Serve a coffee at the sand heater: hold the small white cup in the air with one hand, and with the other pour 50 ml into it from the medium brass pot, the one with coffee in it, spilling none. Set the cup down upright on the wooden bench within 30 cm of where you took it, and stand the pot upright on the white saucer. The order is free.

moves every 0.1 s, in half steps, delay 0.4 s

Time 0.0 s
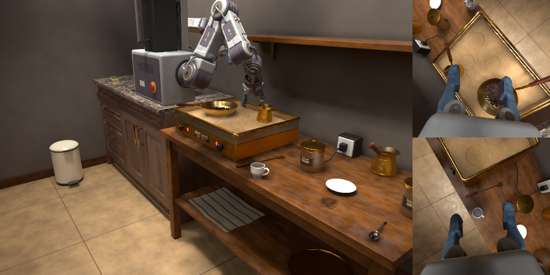C520 R548582577509585552590470532072e519496582 L521562681518587455411534530072e447508707

hold
B499496494
B496487480
B493475463
B490465448
B487459440
B487459439
B489464446
B492473459
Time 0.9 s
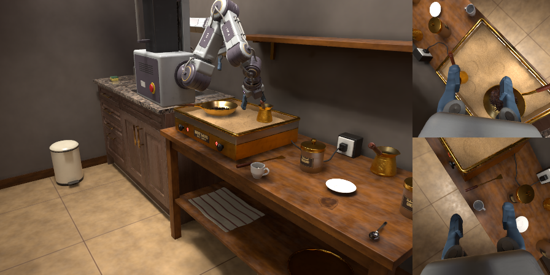C520 R547582562514585552592470525072e518496573 L529562669515587453414534537072e454508702

B496485477
hold
hold
hold
hold
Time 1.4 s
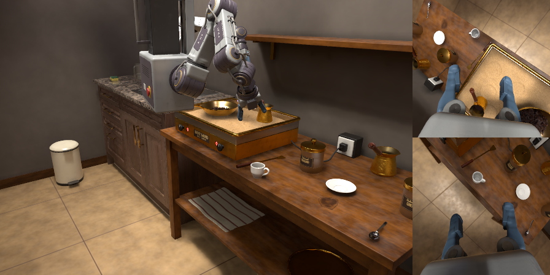C520 R540582525523585548595470507072e514496540 L543562633505587451422534553072e477508679

hold
hold
L503504505502496499493
L508508508505490497486
L516516517510482492500
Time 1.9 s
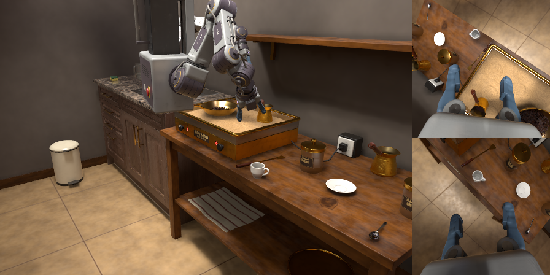C520 R540582526523585548595470506072e514496539 L543562634505587451422534553072e478508678

L522524525515474490480
L532534535520464487500
L538542543523456483489
L546554552528446481500
L552564559533440476500
L555572564538436475500
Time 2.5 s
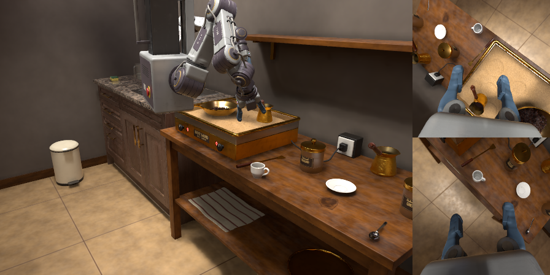C520 R540582525523585548595470506072e514496539 L545564636512589456419534548057e478507678

L555576566538434473500
L554582568538432473500
L552584568538432473500
L550582563536436474500
L545578557533442478500
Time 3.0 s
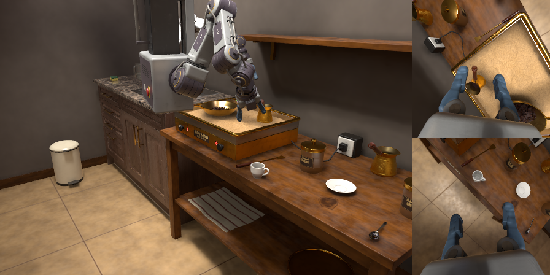C520 R540582525523585548595470506072e514496539 L554575646535592483411538524046e480507676

L537566547528452481500
L531556539523460483500
L522544527518470486500
L516532519513480491500
L510520511508488494500
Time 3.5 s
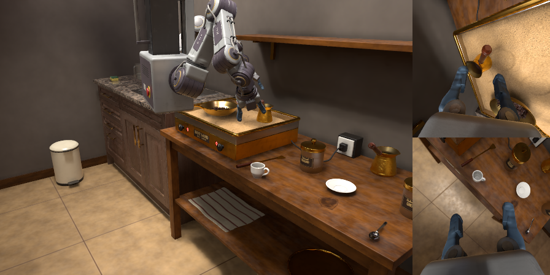C520 R540582525523585548595470506072e514496539 L565592659548584524414551494046e494512665

hold
hold
hold
hold
hold
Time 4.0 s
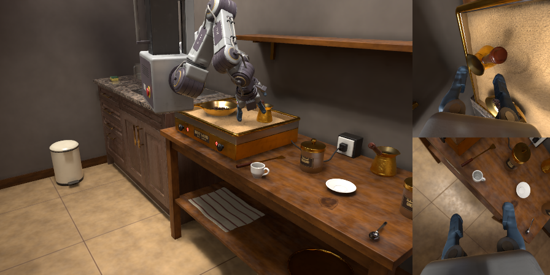C520 R540582525523585548595470506072e514496539 L570600665548576544421559484046e503520657

hold
L505510503
L512524509
L521544516
L527556522
L527562522
L525558521
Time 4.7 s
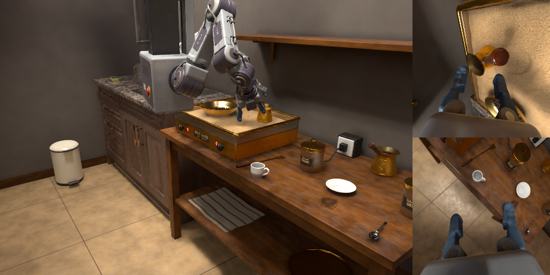C520 R540582525523585548595470506072e514496539 L570601665548576545421559484046e503521657

L518544517
L511528511
L507514506
hold
hold
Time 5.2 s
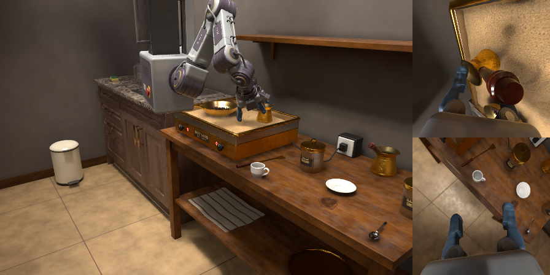C520 R540582525523585548595470506072e514496539 L575611669547576545421559483046e508530657

L500500500500500500460
L500500500500500500460
L500500500500500500460
hold
L500500500500500500460
L500500500500500500466
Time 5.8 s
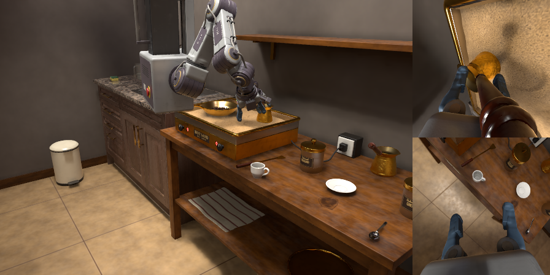C520 R540582525523585548595470506072e514496539 L576615671548576545421559483046e509533657

hold
hold
hold
hold
hold
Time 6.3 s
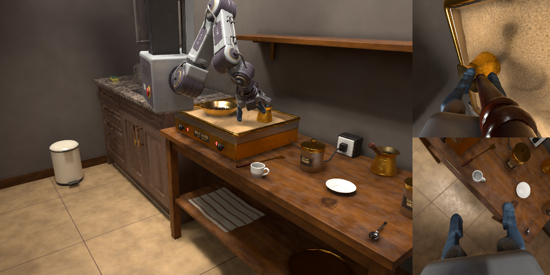C520 R540582525523585548595470506072e514496539 L576615671548576545421559483016e509533657

hold
hold
hold
L500496500
L500490500
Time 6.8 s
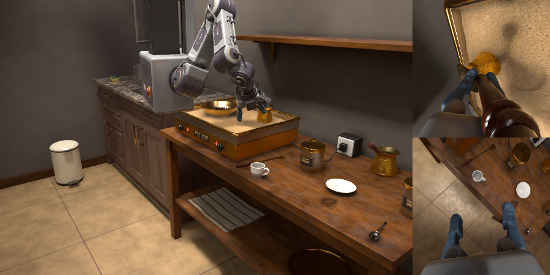C520 R540582525523585548595470506072e514496539 L576615671548576545421560483013e509533657

L500476500499500502500
L500458500501500504500
L500438500504500509500
L500418500507500514500
L500404500508500517500
L500398500507500519500
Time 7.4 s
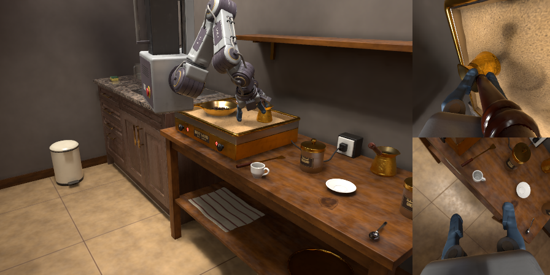C520 R540582525523585548595470506072e514496539 L576614671547576544421559483013e509532657

L500396500507500519500
L500402500507500519500
L502418501507500514500
L502438501505500512500
L502462501
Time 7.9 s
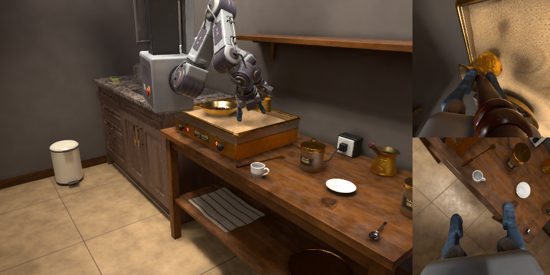C520 R540582525523585548595470506072e514496539 L576598671540579546416552485013e505524654

hold
hold
hold
hold
hold
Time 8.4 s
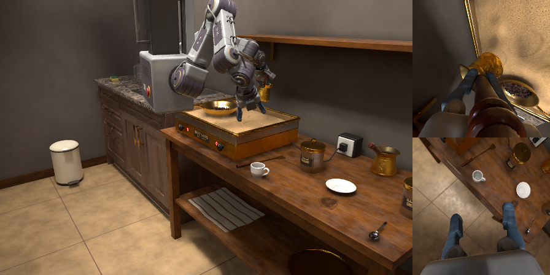C520 R540582525523585548595470506072e514496539 L576583671532581549411543486013e504520649

hold
hold
L499498502
hold
hold
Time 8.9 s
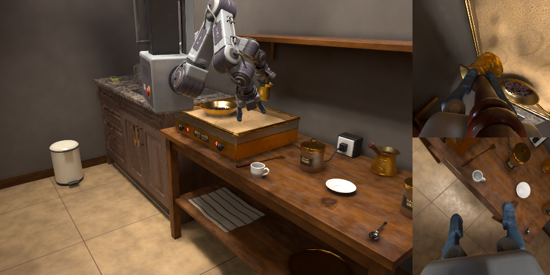C520 R540582525523585548595470506072e514496539 L576583671532581549411543487013e504520648

hold
hold
B500500503
B501500507
B501500511
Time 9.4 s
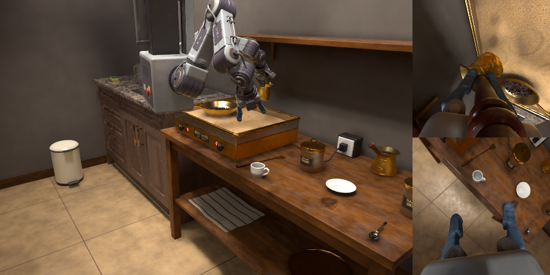C520 R540582525523585548595470506072e514496539 L576583671532581549411543487013e504520649

B502499515
B502498520
B502498525
B503498530
B504498534
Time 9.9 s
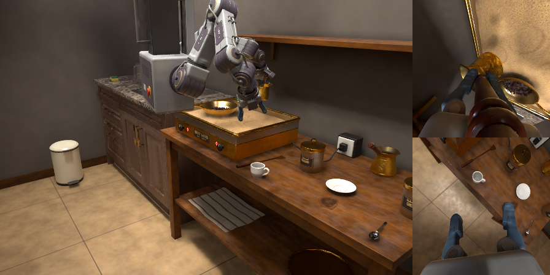C520 R542582527522585548595470508072e515496540 L575583673531581549411543485013e503520650

L502498501 B504498538
B504498542
B504497546
B505497549
L500498500502500501500 B506497553
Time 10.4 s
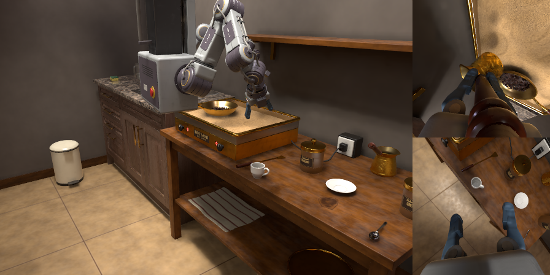C520 R549582535517585550594470518072e521496545 L568583684526581552413543476013e498520653

B506497557
B506496561
B506496564
B507496567
L500498500 B507496570
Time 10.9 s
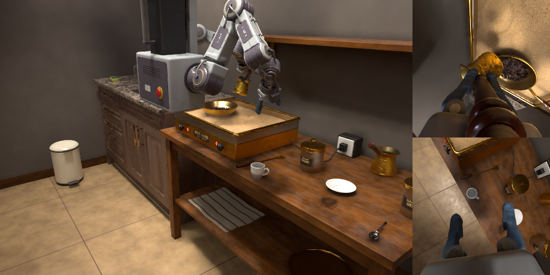C520 R560582552508585553589470534072e531496557 L552583701516581556419543461013e489520659

B507496572
B508496575
B508495577
B508495579
B508495581
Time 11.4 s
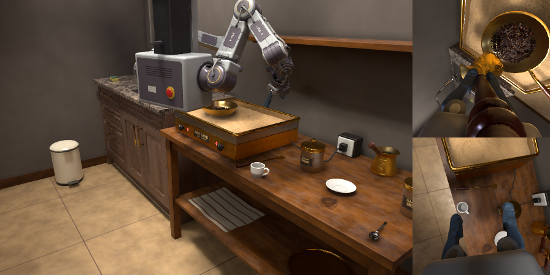C520 R570582578495585553578470555072e540496575 L525583721502581558430543443013e475520664

B509496583
B509495584
B509495585
B508495586
L500498500501498502500 B509495587
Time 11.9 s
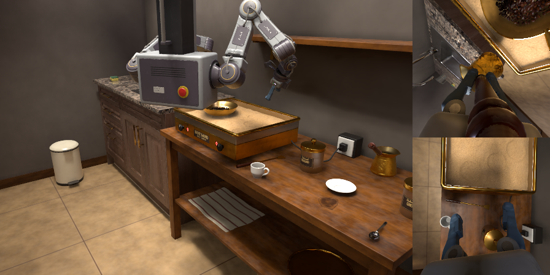C520 R573582610480585549559470575072e546496599 L489583734485581556450543425013e457520665

B509495587
B509495587
B509495587
B509495586
B509495586
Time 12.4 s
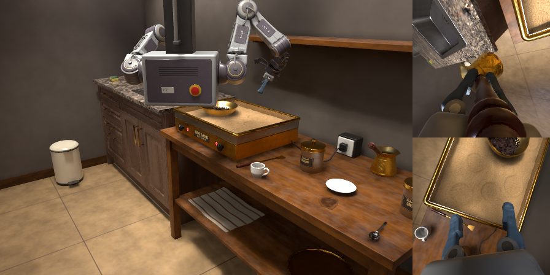C520 R566582646465585540532471590072e543496626 L446583736467581549477543413013e438520660

B509496585
B509496584
B508495582
B508495581
B508495579
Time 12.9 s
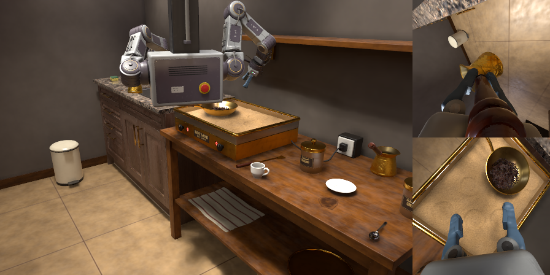C520 R547582677454585527501470596072e532496652 L405583724453581535507543410013e422520650

B508496577
B508496575
B507496573
B507496570
B507496567
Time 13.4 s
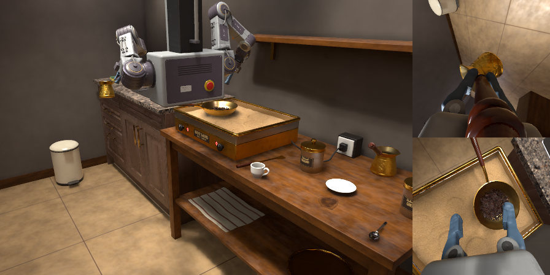C520 R520582700448585511471470591072e514496671 L371583701444581519534543417013e410520635

B507496564
B506496560
B505497557
B505497554
B505497550
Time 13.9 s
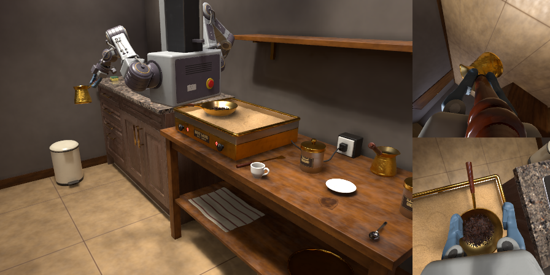C520 R493582712447585497448470580072e494496682 L348583672441581503555543429013e403520620

B505497546
B504497542
B504498537
B503498533
B503498529
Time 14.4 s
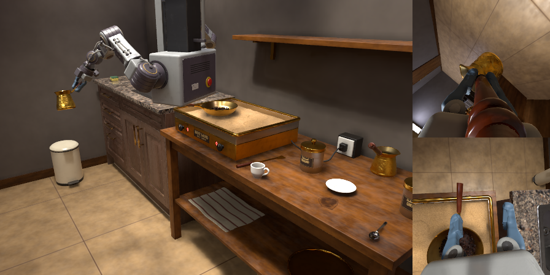C520 R469582716449585486432470567072e477496687 L336583647442581491569543442013e402520607

B503498525
B502499520
B501499516
B501499511
B501500507
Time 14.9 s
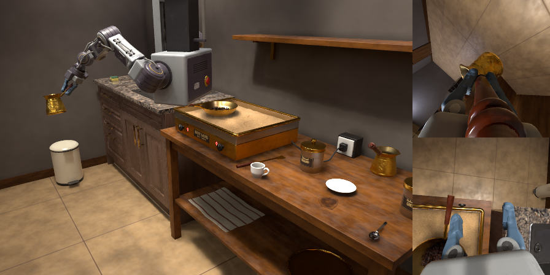C520 R454582716451585479423470557072e465496689 L332583629444581483577543452013e402520599

hold
B500500503
B499499507
B498499512
B498500517
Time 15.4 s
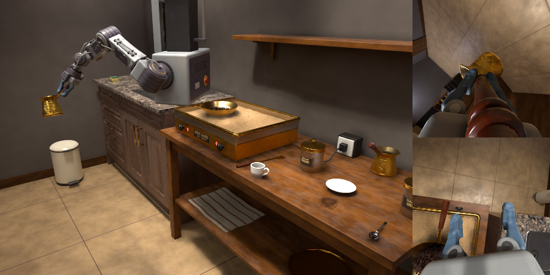C520 R448582716452585476420470553072e461496689 L331583622445581480579543457013e402520596

B497500522
B497500526
B496500530
B496500535
B495499540
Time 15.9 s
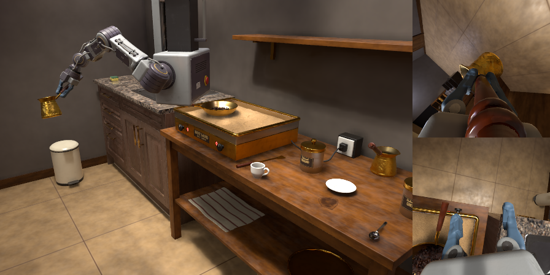C520 R445582715453585474419470550072e459496688 L331583617445581478581543459013e403520593

B495499544
B494499547
B494499551
B494499555
B493499559
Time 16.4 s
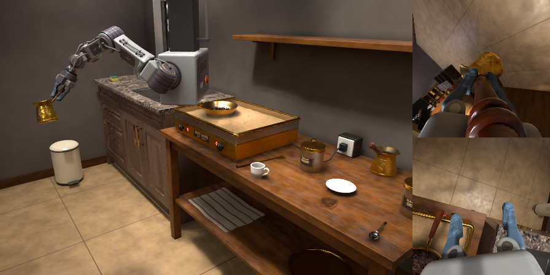C520 R435582710457585469413470540072e452496685 L334583599448581471585543470013e409520584

B492499562
B492499565
B492499568
B492499571
B491499574
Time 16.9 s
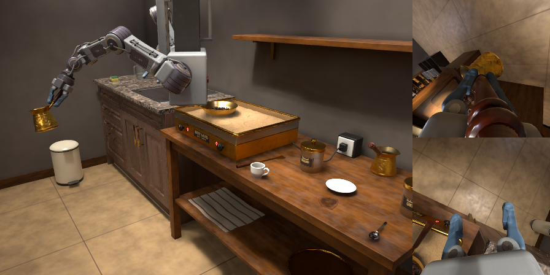C520 R420582699464585461407470522072e442496679 L344583571455581462589543487013e420520571

B491499576
B491499578
B490498580
B490498582
B490498583
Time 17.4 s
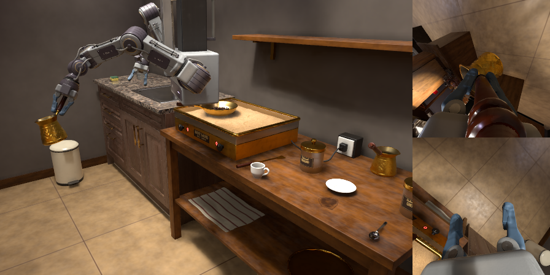C520 R405582682475585453405470497072e431496668 L364583538467581451590543511013e437520558

B490499585
B490499586
B490498586
B489498586
B489498587
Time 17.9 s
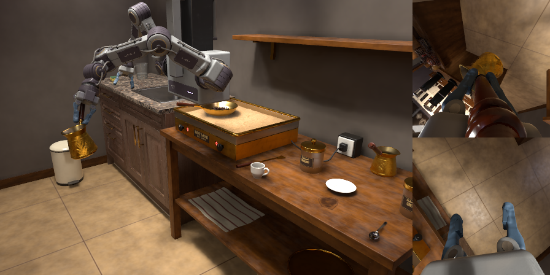C520 R394582657491585448410470468072e423496652 L398583508483581444582543537013e462520549

B490499587
B490499587
B490498586
B490498585
B490498584
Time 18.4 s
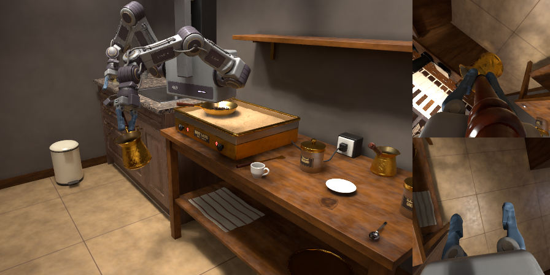C520 R390582628508585448425470441072e420496633 L443583488502581441566543562013e490520548

B490499583
B490499581
B490499579
B490498577
B491498575
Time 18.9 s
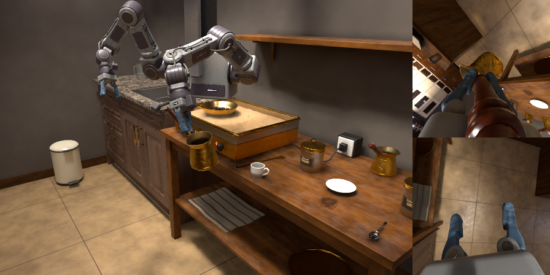C520 R396582600525585453448470420072e423496613 L491583484521581445542543580013e516520556

B492499573
B492499570
B492499567
B492499564
B493499561
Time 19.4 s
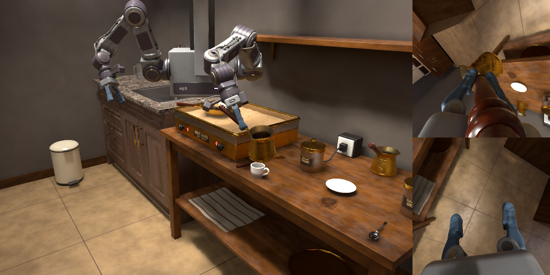C520 R409582577537585462474470408072e431496598 L534583494536581454517543589013e537520570

B493499557
B493499553
B494499550
B495499546
B495500542
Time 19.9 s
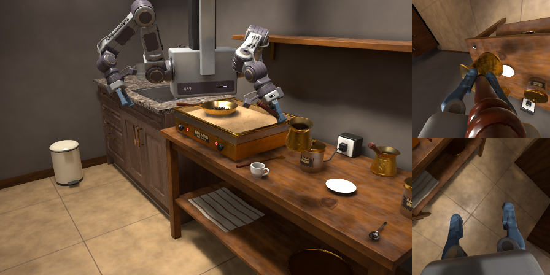C520 R425582561546585473498470404072e441496587 L567583512547581464494543590013e551520587

B495500537
B496500533
B497499529
B497499524
B497500519
